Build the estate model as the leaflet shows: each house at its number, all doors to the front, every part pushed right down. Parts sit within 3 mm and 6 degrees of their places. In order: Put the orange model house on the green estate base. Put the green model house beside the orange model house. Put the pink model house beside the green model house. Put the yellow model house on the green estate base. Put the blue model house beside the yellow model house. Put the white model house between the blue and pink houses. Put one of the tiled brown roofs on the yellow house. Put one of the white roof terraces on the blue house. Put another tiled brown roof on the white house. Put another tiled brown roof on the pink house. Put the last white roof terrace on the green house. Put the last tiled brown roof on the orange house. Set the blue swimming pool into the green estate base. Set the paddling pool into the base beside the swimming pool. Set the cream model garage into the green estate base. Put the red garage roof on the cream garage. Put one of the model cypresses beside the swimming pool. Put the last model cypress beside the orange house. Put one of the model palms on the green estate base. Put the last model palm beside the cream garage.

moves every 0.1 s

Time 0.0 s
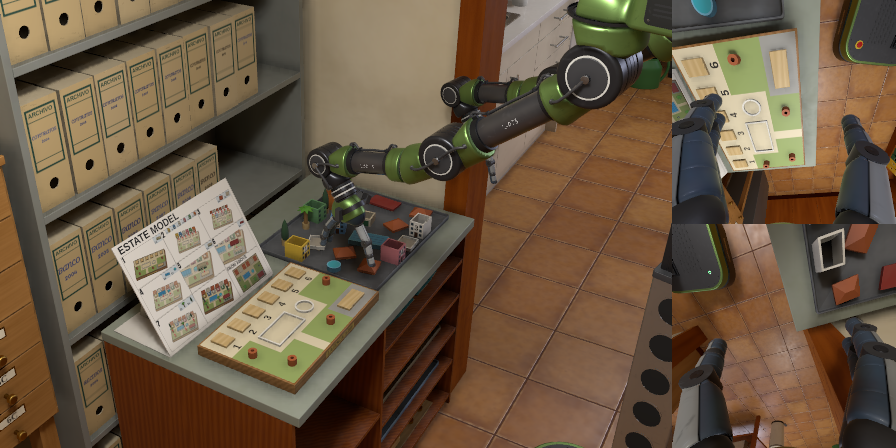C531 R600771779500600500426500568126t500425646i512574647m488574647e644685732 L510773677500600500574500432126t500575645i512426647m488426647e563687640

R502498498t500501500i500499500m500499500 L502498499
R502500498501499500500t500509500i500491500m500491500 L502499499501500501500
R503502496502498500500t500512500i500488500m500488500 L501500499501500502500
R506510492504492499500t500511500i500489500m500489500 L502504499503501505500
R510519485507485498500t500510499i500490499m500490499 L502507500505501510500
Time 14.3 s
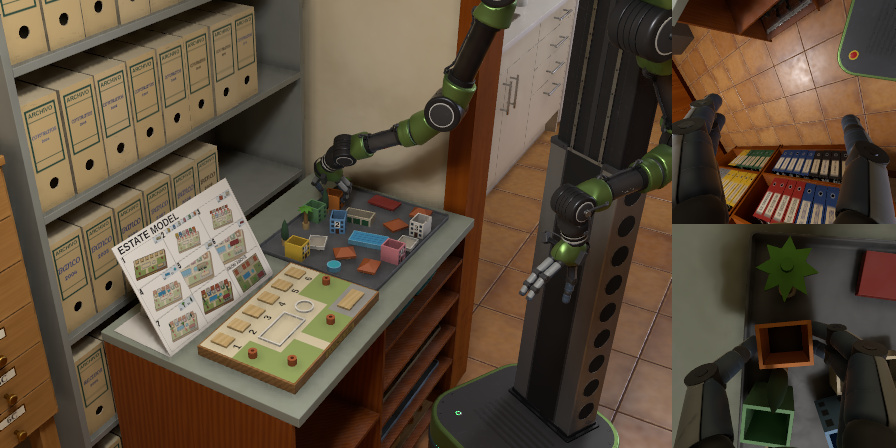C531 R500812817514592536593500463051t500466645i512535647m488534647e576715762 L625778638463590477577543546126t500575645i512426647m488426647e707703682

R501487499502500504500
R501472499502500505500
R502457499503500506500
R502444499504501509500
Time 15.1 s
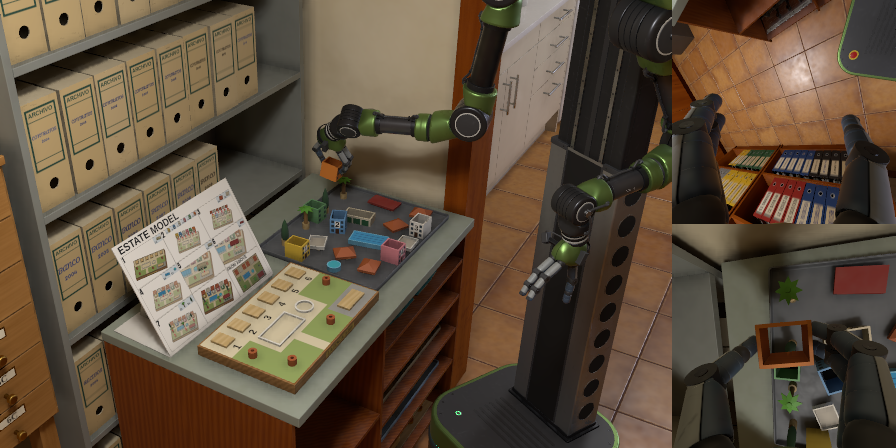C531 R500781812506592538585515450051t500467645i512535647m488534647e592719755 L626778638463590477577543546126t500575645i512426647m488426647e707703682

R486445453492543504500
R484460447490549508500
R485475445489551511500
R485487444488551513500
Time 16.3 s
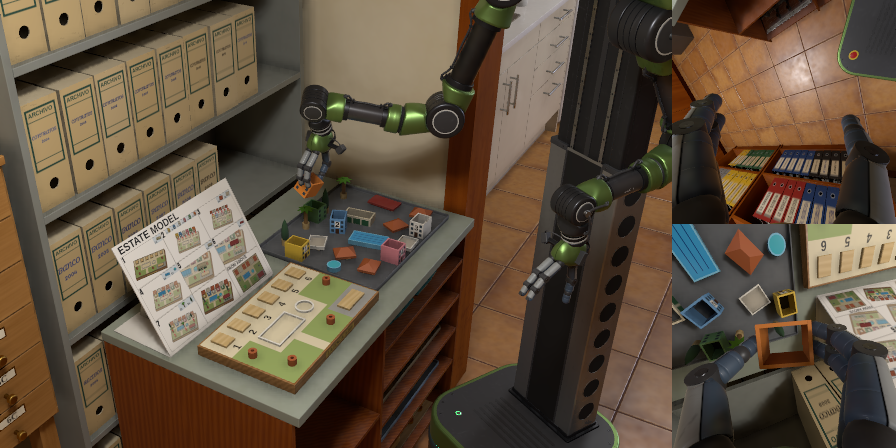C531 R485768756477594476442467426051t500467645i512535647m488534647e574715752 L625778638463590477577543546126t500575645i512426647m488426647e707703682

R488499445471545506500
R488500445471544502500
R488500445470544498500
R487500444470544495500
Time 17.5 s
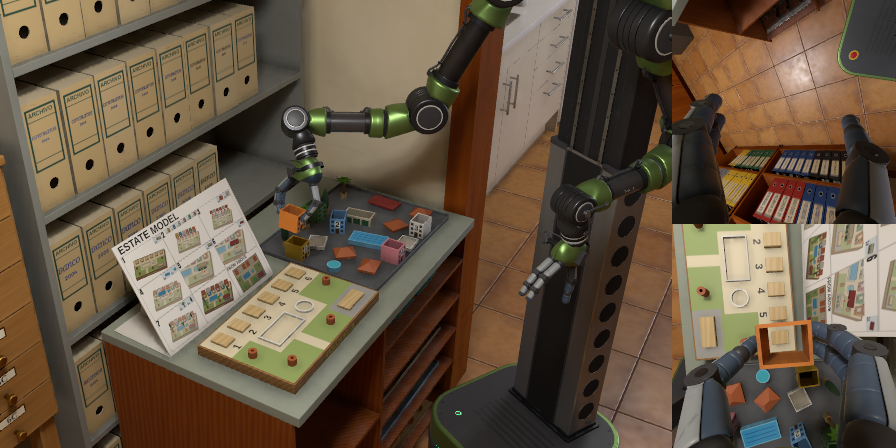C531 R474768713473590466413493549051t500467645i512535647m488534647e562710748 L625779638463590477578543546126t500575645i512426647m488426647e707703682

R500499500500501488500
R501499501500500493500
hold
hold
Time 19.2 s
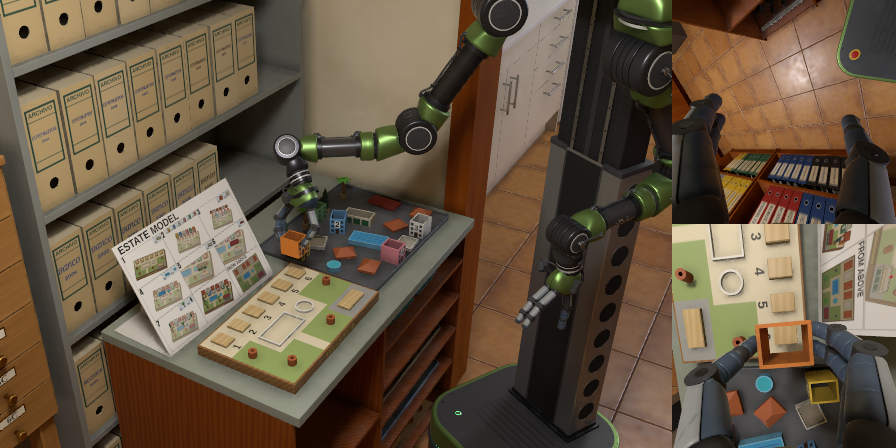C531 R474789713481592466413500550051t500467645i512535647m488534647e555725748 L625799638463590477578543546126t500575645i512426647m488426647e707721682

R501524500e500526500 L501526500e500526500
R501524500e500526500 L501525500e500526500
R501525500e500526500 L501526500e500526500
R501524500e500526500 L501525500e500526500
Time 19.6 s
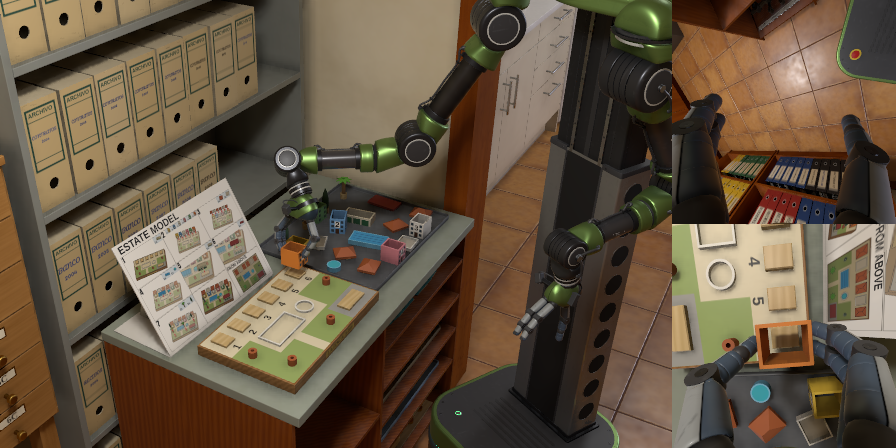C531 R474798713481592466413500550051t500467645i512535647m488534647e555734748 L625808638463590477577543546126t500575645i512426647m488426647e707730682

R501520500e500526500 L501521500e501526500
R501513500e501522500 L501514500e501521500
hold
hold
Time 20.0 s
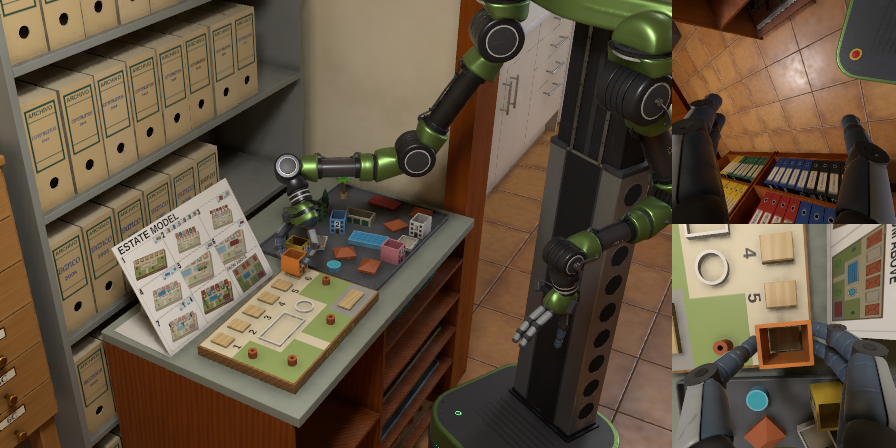C531 R474802713481592466413500550051t500467645i512535647m488534647e556742748 L625813638463590477578543546126t500575645i512426647m488426647e707737682

hold
hold
R501500500
hold
Rt500512498i500488498m500488498
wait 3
R502500500
R503500499501500501500
R503502499
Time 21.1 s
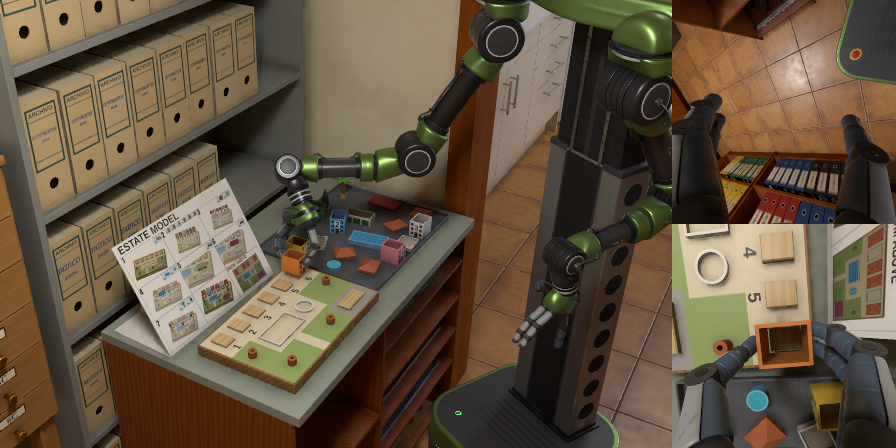C531 R475802713481592466413500550051t500466645i512534647m488534647e556742748 L625813638463590477578543546126t500575645i512426647m488426647e707738682

R502504499501501501500
R501505500
R501506500
R501506500
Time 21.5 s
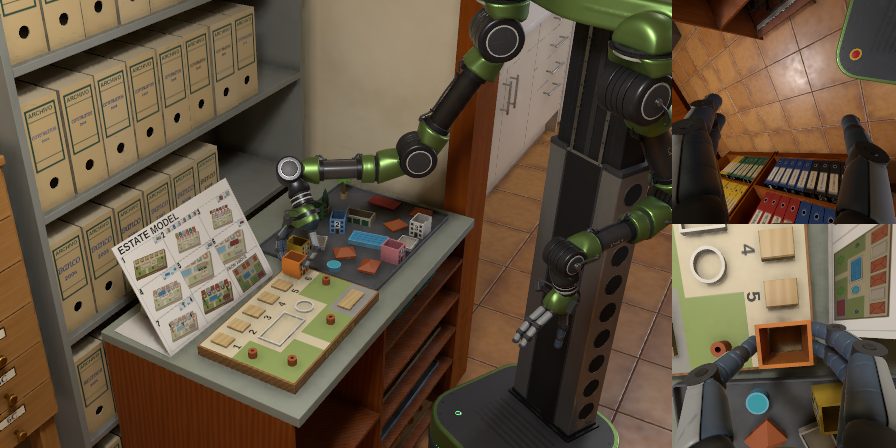C531 R475804713480592467414499550051t500466645i512534647m488534647e556742747 L625813638463590477577543546126t500575645i512426647m488426647e707738682

R501507500
R501506500
hold
R502502500
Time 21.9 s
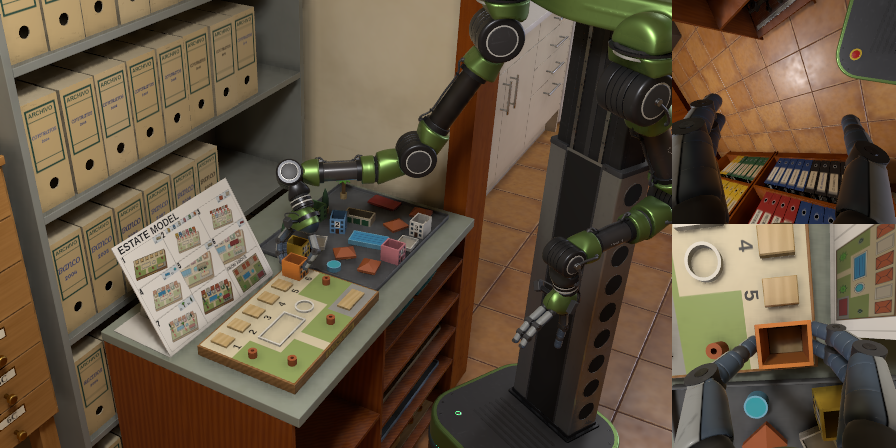C531 R475806713479592467414499550051t500466645i512534647m488534646e556742747 L625813638463590477577543546126t500575645i512426647m488426647e707737682

hold
hold
R501499500
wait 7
Rt500510499i500492499m500492499
Rt500503500i500497500m500497500
Rt500499500i500501500m500501500
Rt500498500i500502500m500502500
Rt500497500i500503500m500503500
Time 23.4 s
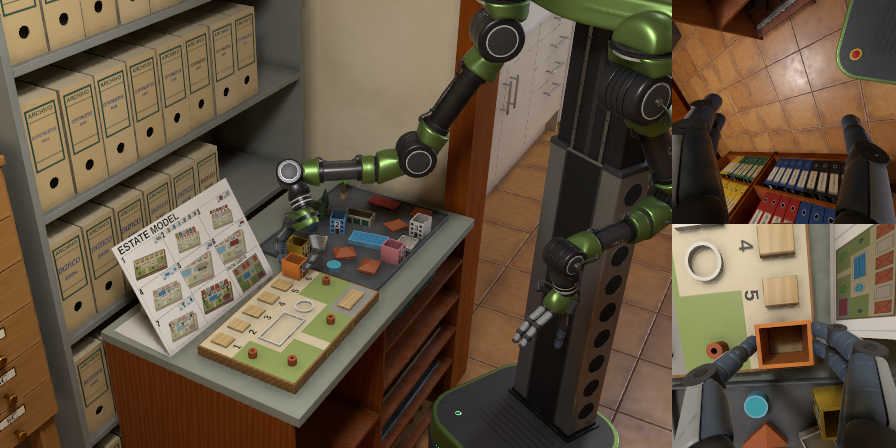C531 R475806713480592467414499550055t500464645i512536647m488536647e556742747 L625813638463590477578543546126t500575645i512426647m488426647e707738682

Rt500496500i500504500m500504500
Rt500493500i500506500m500506500
hold
Ri500503500m500503500
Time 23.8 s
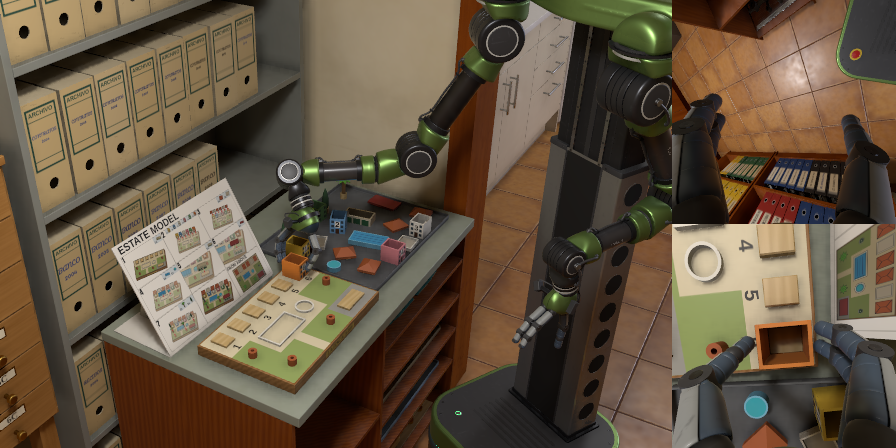C531 R475806713480592467414499550067t500457645i512542647m488542647e556742747 L625813638463590477577543546126t500575645i512426647m488426647e707738682

hold
R501498500500500501500
R501495500500500504500
R502490500500500507500
R503476500499499512500
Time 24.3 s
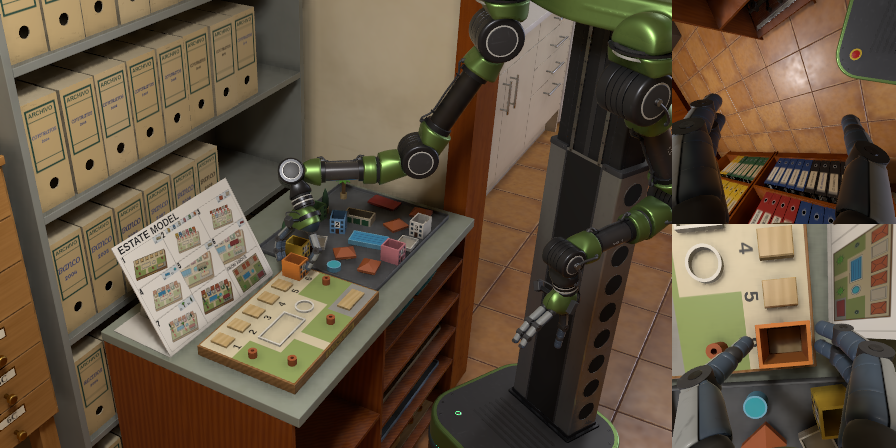C531 R475805713476591467414496550068t500457645i512542647m488542647e558743747 L625813638463590477578543546126t500575645i512426647m488426647e707738682

R503462500499499517500
R504460501498499522500
R504466503499498526500
R505480511503490530500
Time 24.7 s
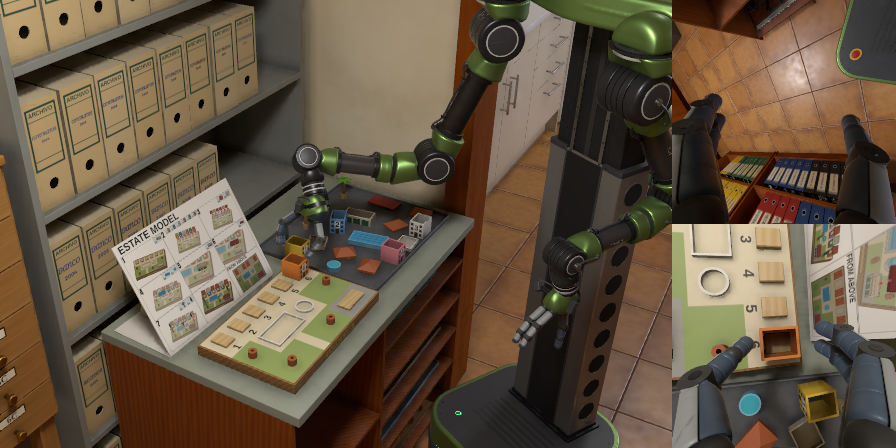C531 R475793713457583465416477549068t500457645i512542647m488542647e570749749 L625813638463590477577543546126t500575645i512426647m488426647e707738682

R506490522509480533500
R507497535517469529500
R508499544525462523500
R507499549531459515500
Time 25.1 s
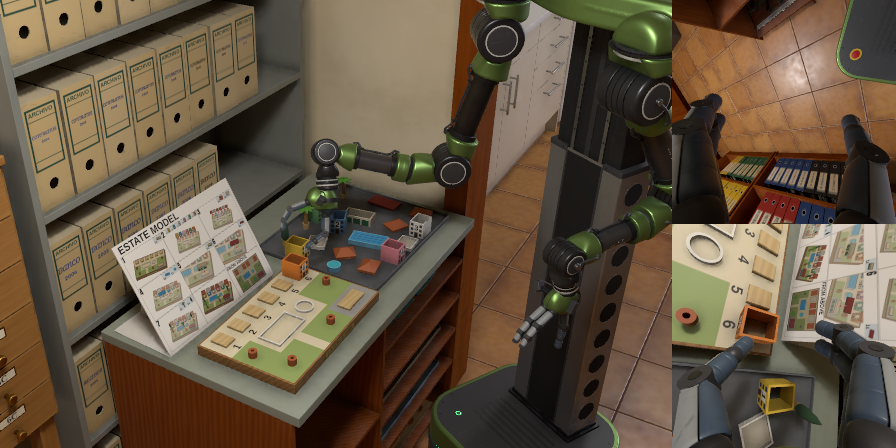C531 R476790723441570460420443517068t500457645i512542647m488542647e581752751 L625813638463590477577543546126t500575645i512426647m488426647e707738682

R507499551535458510500
R507499551536459505500
R507498551536459501500
R507498551536459497500
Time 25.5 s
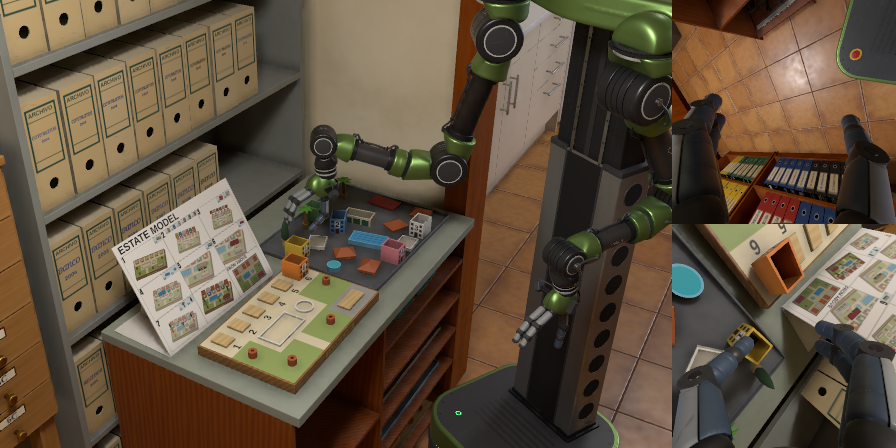C531 R479790741453580464433441455068t500457645i512542647m488542647e578751751 L625813638463590477577543546126t500575645i512426647m488426647e707738682

R507498551535459494500
R507498551534458491500
R507498550533458489500
R506498550532456487500
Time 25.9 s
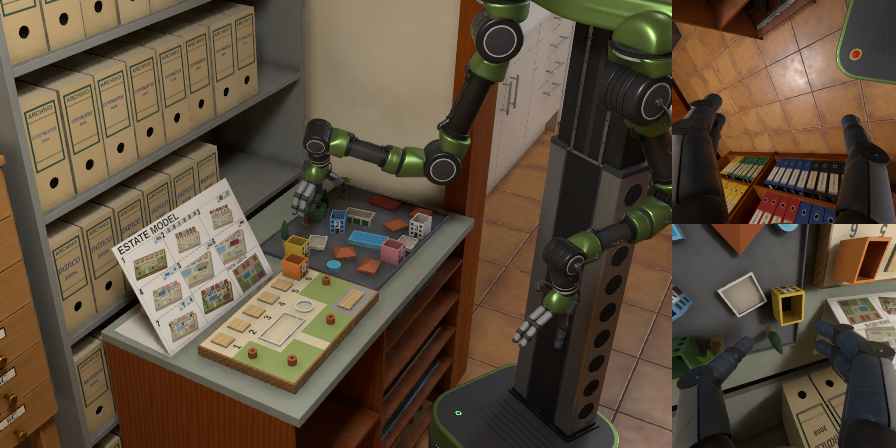C531 R481790758474594480464472411068t500457645i512542647m488542647e574750752 L625813638463590477577543546126t500575645i512426647m488426647e707738682

R506498549531455485500
R506498550528454483500
R506499550526453481500
R507500550523451480500
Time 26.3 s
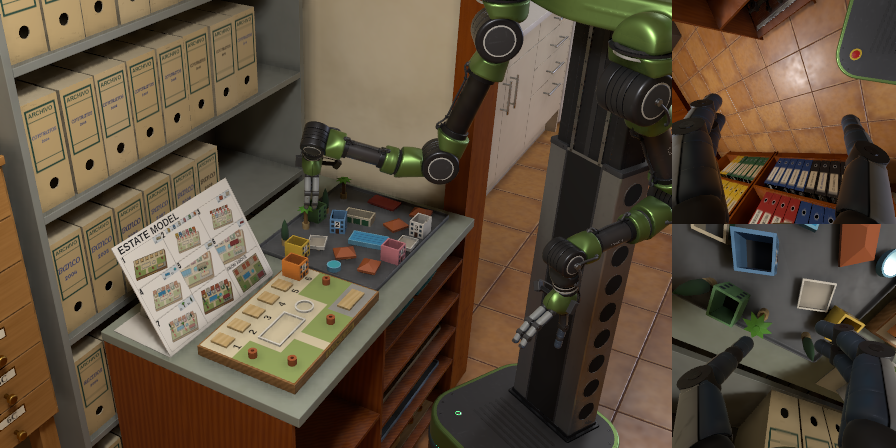C531 R483790776496600505515506401068t500457645i512542647m488542647e573750752 L625813638463590477578543546126t500575645i512426647m488426647e707738682

R507500549520450480500
R507500548516450480500
R506500545512453481500
R505504535507463483500
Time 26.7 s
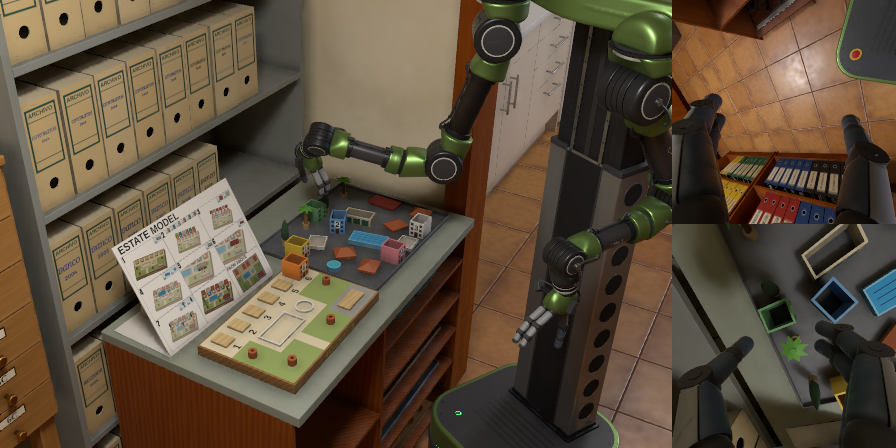C531 R486790793511596527569513429068t500457645i512542647m488542647e577751754 L625813638463590477578543546126t500575645i512426647m488426647e707738682

R503510524503475485500
R501524512501487489500
R500535505500495492500
R501535501499499495500
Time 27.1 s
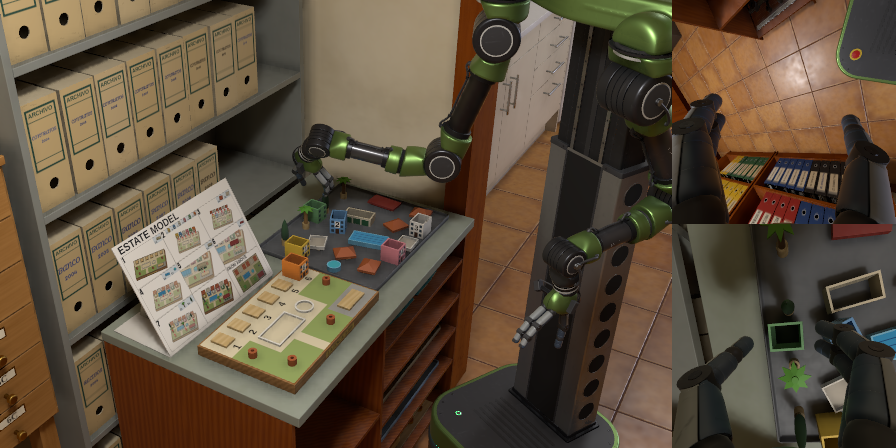C531 R486797799518593533584503446068t500457645i512542647m488542647e576750756 L625813638463590477577543546126t500575645i512426647m488426647e707738682

R501525500499500497500
R501513499
R501505499
hold
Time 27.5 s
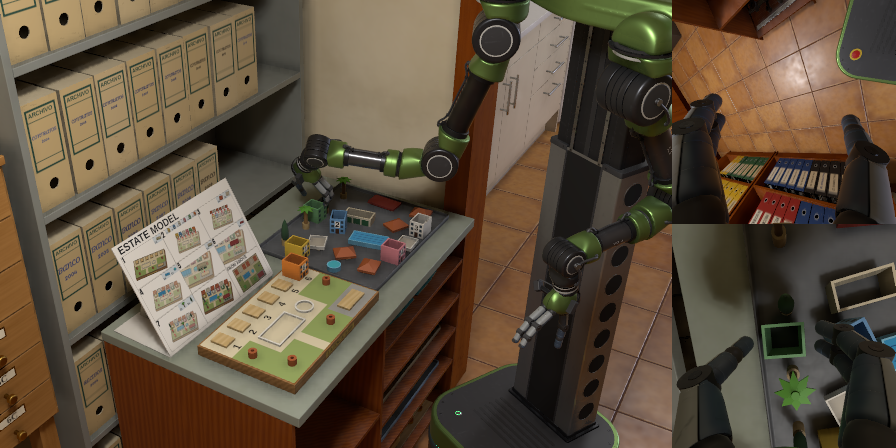C531 R486804799521592532584500446068t500457645i512542647m488542647e574750756 L625813638463590477578543546126t500575645i512426647m488426647e707738682

hold
R500499500501500500500
R499501499
R499510499
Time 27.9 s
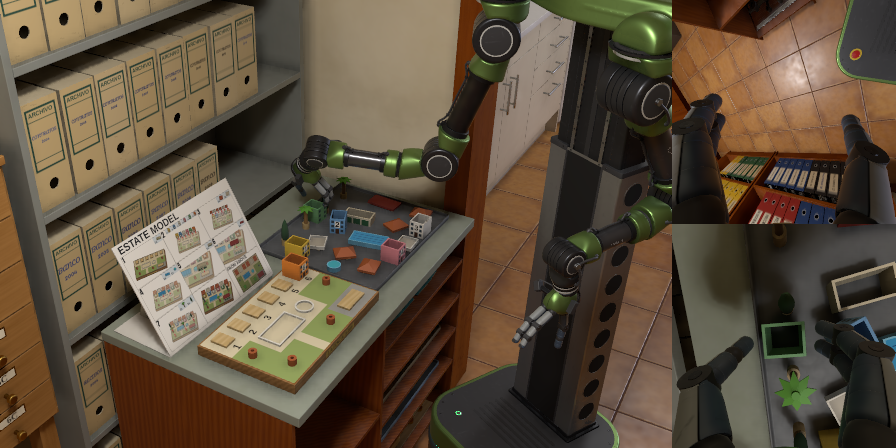C531 R486804799521592533584500446068t500457645i512542647m488542647e574750756 L625813638463590477577543546126t500575645i512426647m488426647e707738682

R499520499
R501524500
R501520500
R501512500
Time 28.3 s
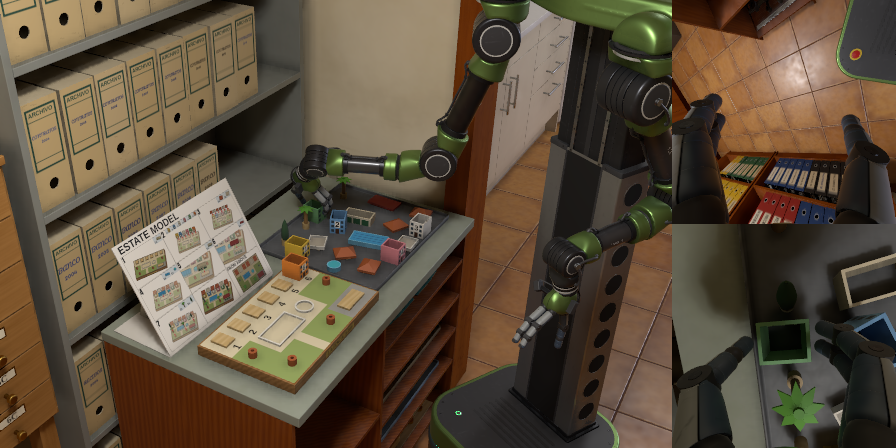C531 R486812799521592533584500446068t500457645i512542647m488542647e573750756 L625813638463590477578543546126t500575645i512426647m488426647e707738682

R501505500
hold
hold
Rt500504500i500496500m500496500
Rt500512500i500488500m500488500
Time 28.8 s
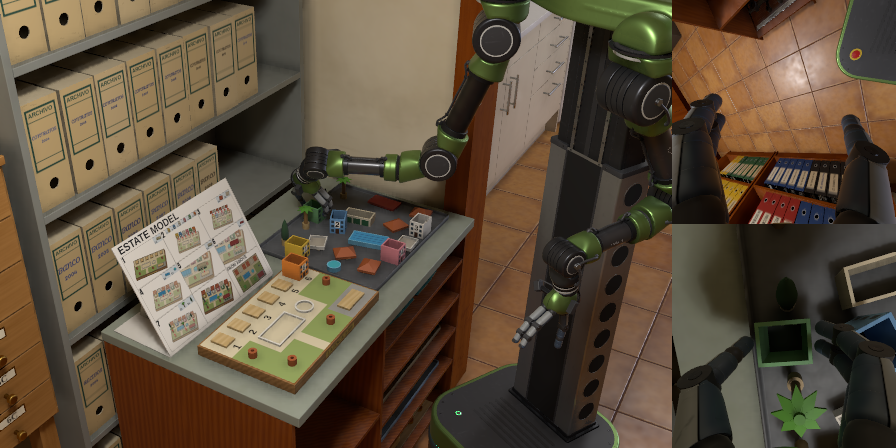C531 R486812799521592533584500446067t500457645i512541647m488541647e573750756 L625813638463590477577543546126t500575645i512426647m488426647e707738682

Rt500504500i500497500m500497500
Rt500502500i500498500m500498500
Rt500502500i500498500m500499500
Rt500508499i500494499m500494499
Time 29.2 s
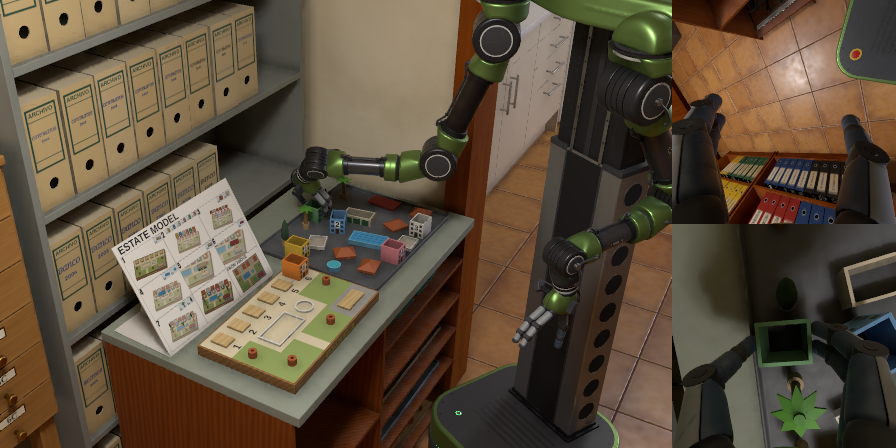C531 R486812799521592533584500446055t500464645i512535647m488536647e573750756 L625813638463590477578543546126t500575645i512426647m488426647e707738682

Rt500513497i500490498m500490498
Rt500514497i500489498m500489498
Ri500489498
Ri500488498m500488498
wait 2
R501494500
R501487500500500501500
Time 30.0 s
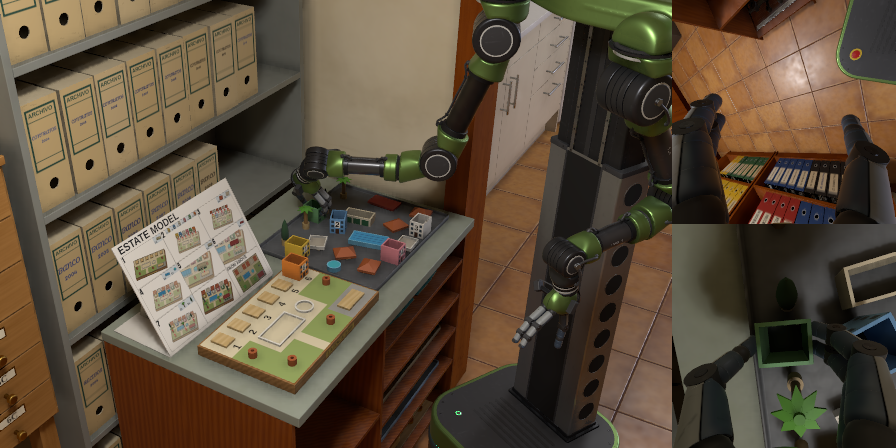C531 R486812799521592533584500446051t500466645i512534646m488534646e573750756 L625813638463590477578543546126t500575645i512426647m488426647e707738682

R501472500501500503500
R501457500501500505500
R501444499501501508500
R501440496501503511500
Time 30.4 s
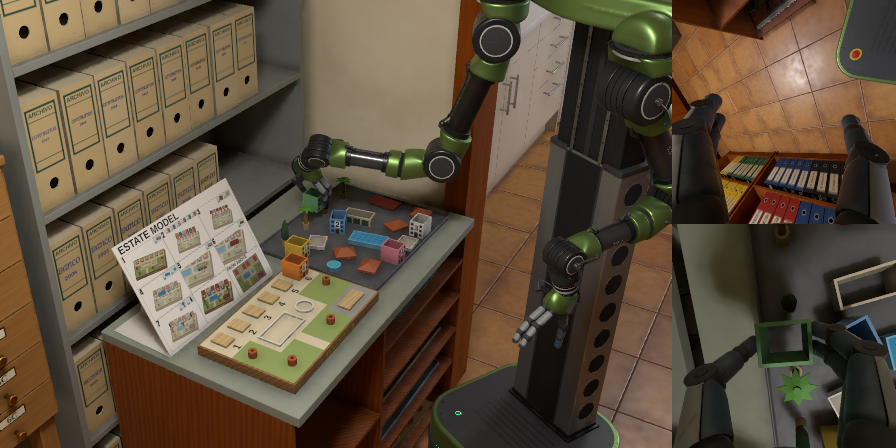C531 R486800799516593534584505446051t500466645i512534646m488534646e576751756 L625813638463590477578543546126t500575645i512426647m488426647e707738682

R500447487500512515500
R498458475498522519500
R494474461492534521500
R491487450487543522500
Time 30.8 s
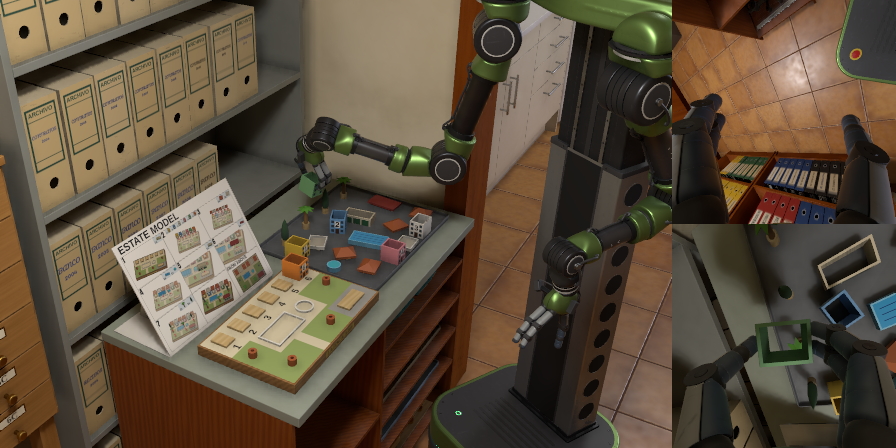C531 R485785792504596529568519429051t500466645i512534646m488534646e579751754 L625813638463590477577543546126t500575645i512426647m488426647e707738682

R489495445481547522500
R489498443477548521500
R489499443474547519500
R490499442471546517500
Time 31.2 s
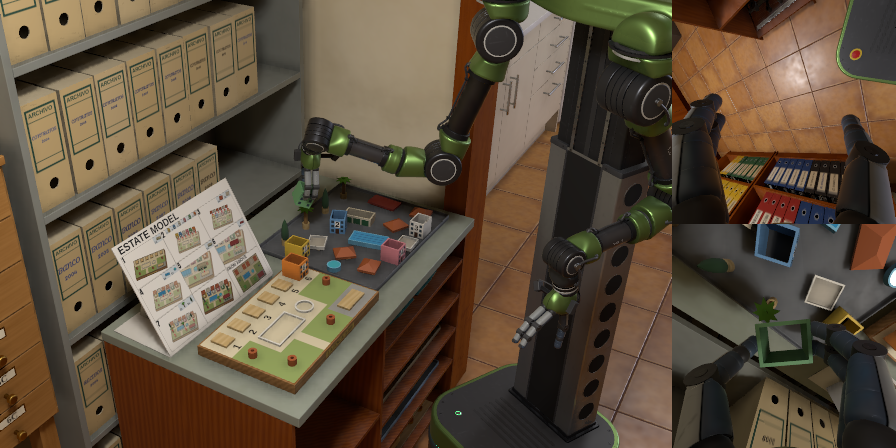C531 R481784772488599506515508401051t500466645i512534646m488534646e574750751 L625813638463590477578543546126t500575645i512426647m488426647e707738682

R490500442468545516500
R491500442466543515500
R491500443464542512500
R491500442463540509500
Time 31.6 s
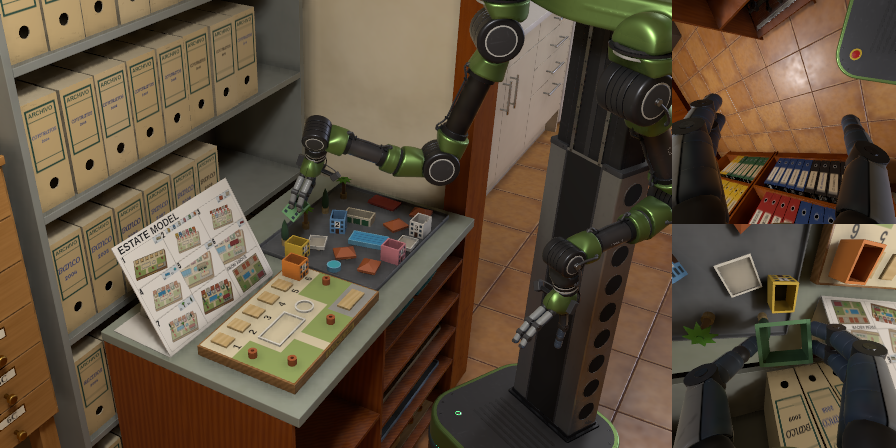C531 R477784752467592480467469411051t500466645i512534646m488534646e573750750 L625813638463590477578543546126t500575645i512426647m488426647e707738682

R490500442462539504500
R490501441461539501500
R490500441461539497500
R491500442462538493500
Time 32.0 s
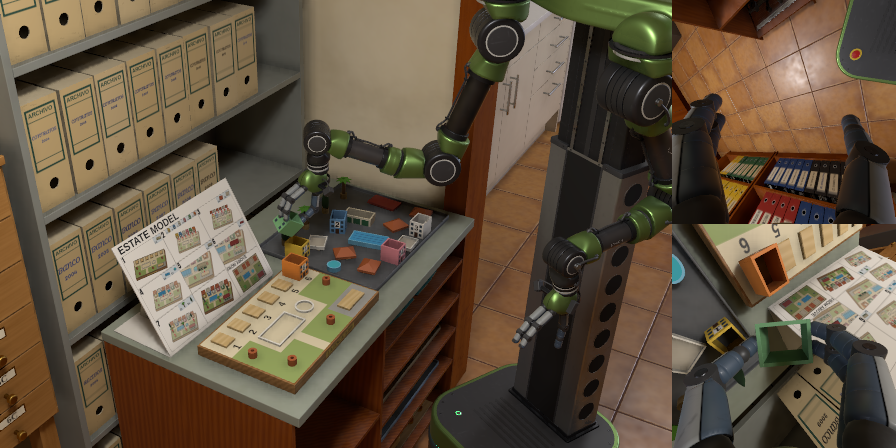C531 R473784731450578463436438455051t500466645i512534646m488534646e573750749 L625813638463590477577543546126t500575645i512426647m488426647e707738682

R492500450468533487500
R493499459475527483500
R493499466481523480500
R493500468483523479500
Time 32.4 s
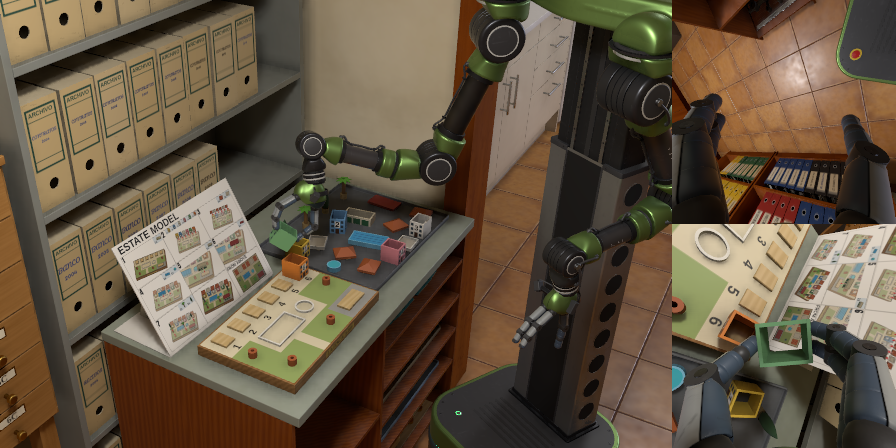C531 R470784716449575458417444501051t500466645i512534646m488534646e569748748 L625813638463590477577543546126t500575645i512426647m488426647e707738682

R492509462483530474500
R491520457484535470500
R492533462490531468500
R494542473496522470500
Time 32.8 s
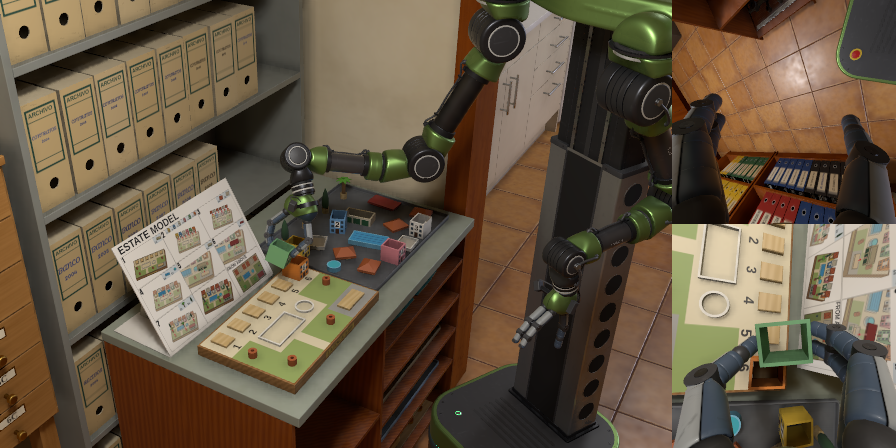C531 R467790703460583461412476540051t500466645i512534646m488534646e559744744 L625813638463590477577543546126t500575645i512426647m488426647e707738682

R497537486500512474500
R499526494502506479500
R500514499502502487500
R501507500
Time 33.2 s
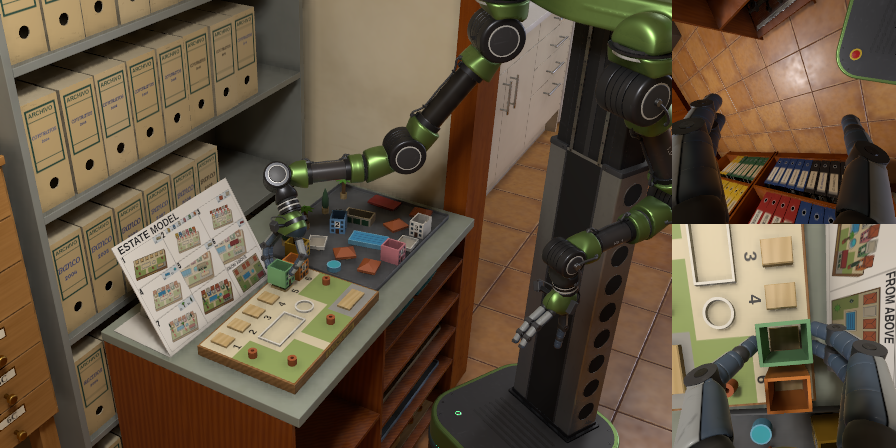C531 R466801699479592466413499550051t500466645i512534646m488534646e547736741 L625813638463590477578543546126t500575645i512426647m488426647e707737682

hold
R501501500
hold
hold
